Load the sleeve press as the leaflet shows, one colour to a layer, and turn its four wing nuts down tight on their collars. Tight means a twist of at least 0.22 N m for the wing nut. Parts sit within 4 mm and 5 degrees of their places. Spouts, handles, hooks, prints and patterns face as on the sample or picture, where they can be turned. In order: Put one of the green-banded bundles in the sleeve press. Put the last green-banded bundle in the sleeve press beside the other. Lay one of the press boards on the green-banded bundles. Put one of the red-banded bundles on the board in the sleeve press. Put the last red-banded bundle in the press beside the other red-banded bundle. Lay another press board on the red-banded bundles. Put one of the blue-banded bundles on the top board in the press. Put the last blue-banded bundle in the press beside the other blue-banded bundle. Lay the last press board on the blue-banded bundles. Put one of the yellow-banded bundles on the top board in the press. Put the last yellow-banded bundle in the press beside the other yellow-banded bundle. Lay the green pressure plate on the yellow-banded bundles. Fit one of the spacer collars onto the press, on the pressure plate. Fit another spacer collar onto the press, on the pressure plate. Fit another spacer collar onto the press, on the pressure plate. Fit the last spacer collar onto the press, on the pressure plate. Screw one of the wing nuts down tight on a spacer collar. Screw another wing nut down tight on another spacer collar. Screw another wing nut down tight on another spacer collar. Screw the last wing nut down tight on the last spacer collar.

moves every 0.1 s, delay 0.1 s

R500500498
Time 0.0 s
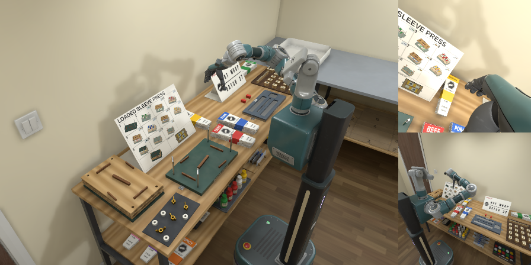C537 R518676580501600500427500568096t515488623i521606624m504606625r487607622l472604602e597655612

R500497498
R500492498e500493500
R500483499e500485500
R500476499e500478500
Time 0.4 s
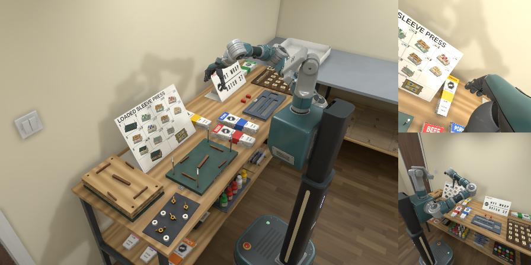C537 R518672580501600500427501568096t515488623i521606624m504606625r487607622l472604602e597652612

R500472498e500476500
R500473498e500476500
R500476498e500477500
R500477499e501478500
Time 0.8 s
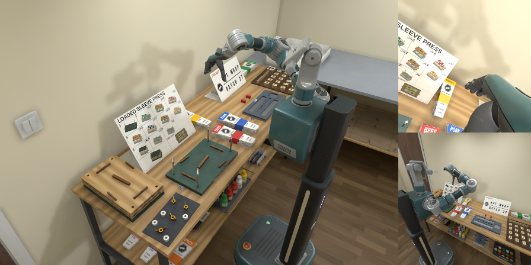C537 R518661580501600500427501568096t515488623i521606624m504606625r487607622l472604602e596641612

R500479498e501480501
R500479498e500480501
R500479498e500479501
R500482498e501481502
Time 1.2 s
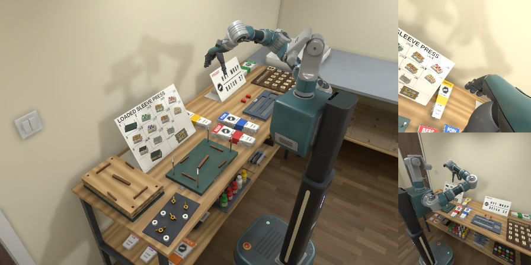C537 R518652580501600500427501568096t515488623i521606624m504606625r487607622l472604602e596632612

R501489498e501487502
hold
R500500499
hold
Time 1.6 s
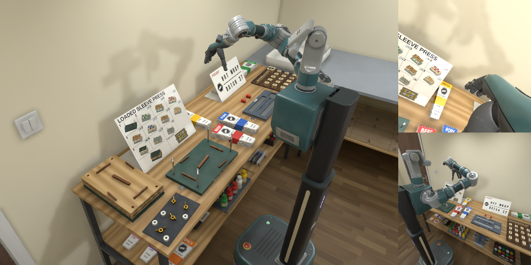C537 R519650580501600500427500568096t515488623i521606624m504606625r487607622l472604602e597629612

hold
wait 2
Ri501500500r500492501l500499501
Ri502500500m501500500r500462496l502480507
Rm502500500r502438471l505448498
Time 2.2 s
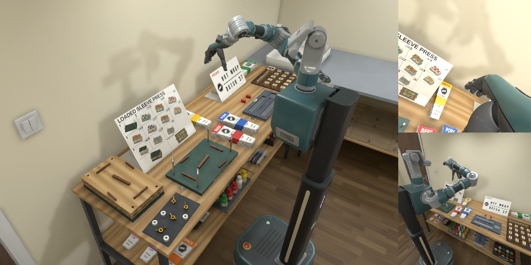C537 R518650580501600500427500568096t515488623i522605624m504606625r487600622l472603603e597629612

Rm502500500r503449450l507439471
Ri501500500r503476452l505461452
Rl502488465
Rr500500492l500501484
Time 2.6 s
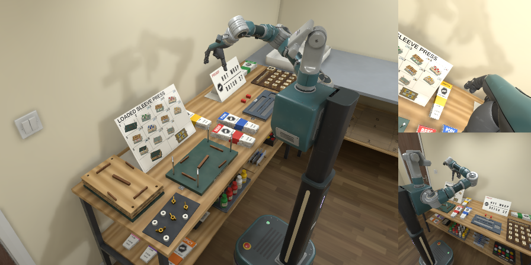C537 R518650580501600500427500568096t515488623i523605624m506606625r490540571l479538569e597629612

Rr500500498
R502502501t500505501i500496501m500495500l500501497
R507507507t500509502i500492502r500500498l500500498e515497504
R513515515500501500500t500501500i500497501m500499500r500500499e526500509
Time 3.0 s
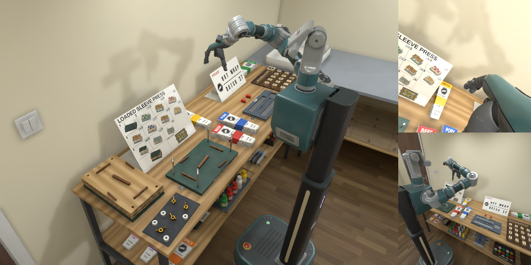C537 R519651581501600500427500568096t515491624i524603625m506603625r490540566l478539560e599629613

R520521523500502500500t500499500m500499500
R525527529500503500500r500500501
R527531533500503500500
R527532534t500501500
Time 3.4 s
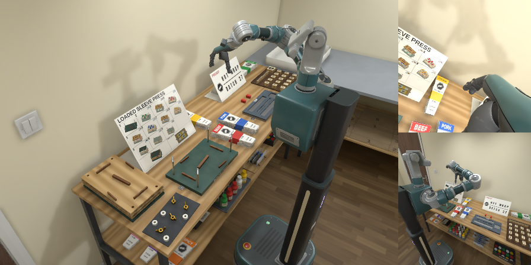C537 R527660592501600500429501570095t515491624i524601626m506602625r490540566l478539559e613635619

R527533534500502500500
R527533533500503500500
R527533533500503500500
R526533534501503499500
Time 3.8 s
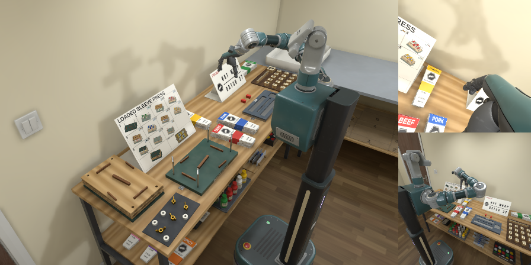C537 R538674606500600499431501573094t515492624i524601626m506602625r490540566l478539559e630645623

R526534535501503499500
R525535534500503500500
R525535534500503500500
R524535534500503500500
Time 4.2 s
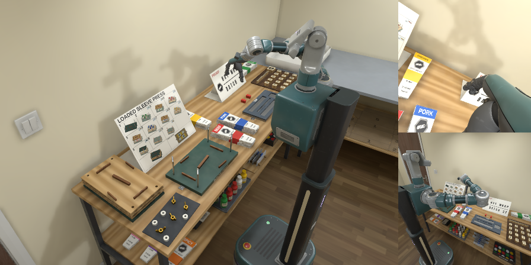C537 R549688621501600499434501575094t515492624i524601626m506602625r490540566l478539559e646654622

R523535534
R523536534501503500500
R524536535501503500500
R524536534500503500500
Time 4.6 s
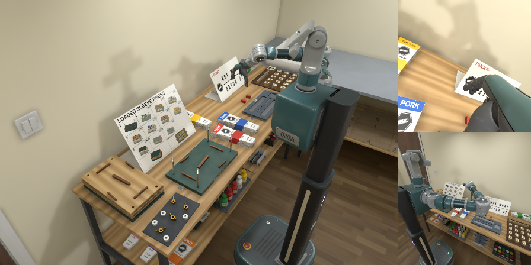C537 R559703636501600500437501578094t515492624i524601626m506602625r490540566l478539559e657659618

R524536534500503500500
R524536534501503500500
R524535534501503500500
R525535534500503500500
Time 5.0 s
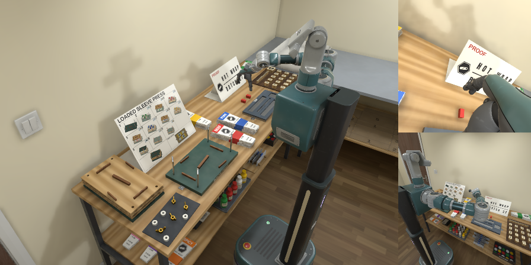C537 R568718650502600499440501580094t515492624i524601626m506602625r490540566l478539559e664662615

R525534534500503500500
R524533533500503501500
R522531530501503501500
R518527524501502500500
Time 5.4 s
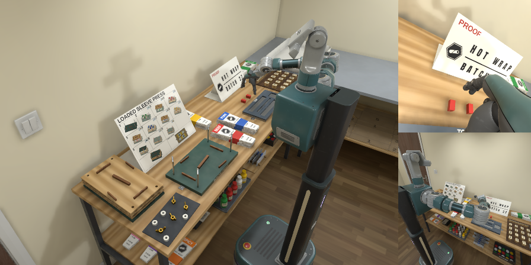C537 R578733665501600499444502583094t515492624i524601626m506602625r490540566l478539559e666664614

R512520516
R506512508
R503505502
hold
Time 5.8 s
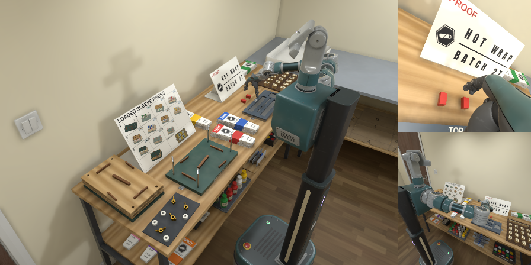C537 R583740671501600499445501583094t515492624i524601626m506602625r490540566l478539559e666666614

R500498498500501500500
hold
hold
hold
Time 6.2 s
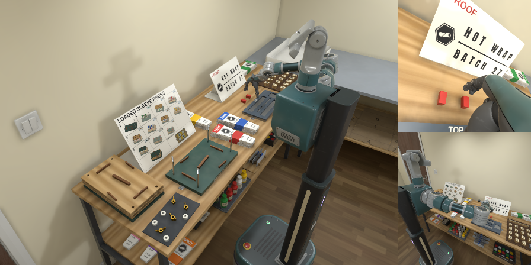C537 R583740671501600499445502584094t515492624i524601626m506602625r490540566l478539559e666666614

B499497501
B499493503
B498489505
R501500500 B498486506
B497483507
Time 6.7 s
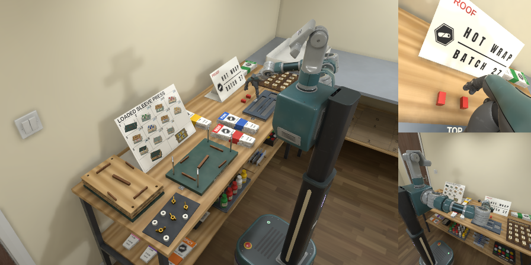C537 R584740673501600499444501583094t515492624i524601626m506602625r490540566l478539559e667666617

B496479508
B495476510
B495473511
B495470512
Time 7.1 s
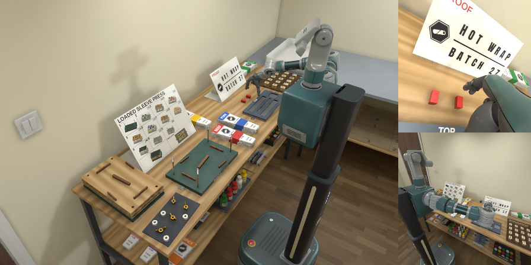C537 R586740677501600499442501582094t515492624i524601626m506602625r490540566l478539559e672666624

B495467513
B494464515
B493462516
B493459517
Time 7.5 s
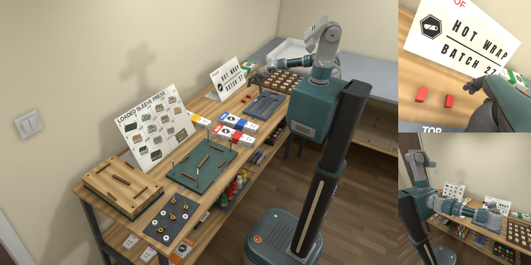C537 R590740685501600499439502579094t515492624i524601626m506602625r490540566l478539559e678666636

B493457518
B493455519
B492453519
B492451520
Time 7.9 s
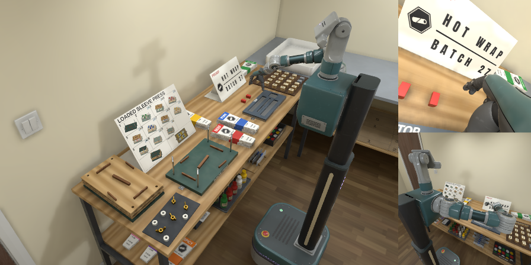C537 R595740695501600499435502576094t515492624i524601626m506602625r490540566l478539559e685666651

B491449521
B491448521
B491447521
B491446522
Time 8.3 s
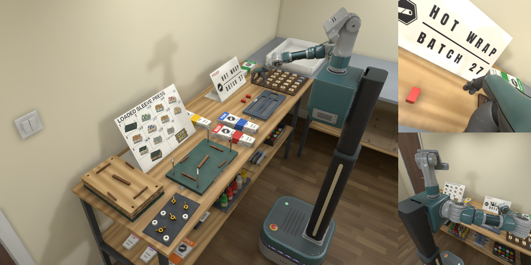C537 R600740706502600499431502572094t515492624i524601626m506602625r490540566l478539559e693666668

B491445523
B491445523
B491445523
B491445523
